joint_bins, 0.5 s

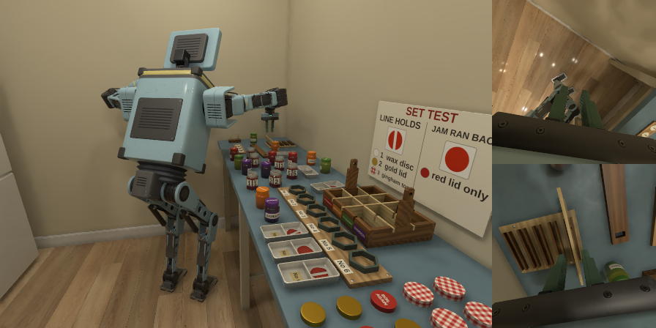R joints 127 44 -103 73 -83 84 -3, 611 -343 110, 0 -1 -100, -52 86 -1, 26. L joints 120 75 -66 138 109 -106 114, 329 312 224, -1 0 -100, 75 -66 -1, 22. Torso joints 374. Base. Camera -1091 -784 460, 89 32 -32, 34 -94 -1

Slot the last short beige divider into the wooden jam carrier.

109 128 126 126 120 108 128 60 128 128 128 128 128 128 128 51 128 128 128 128
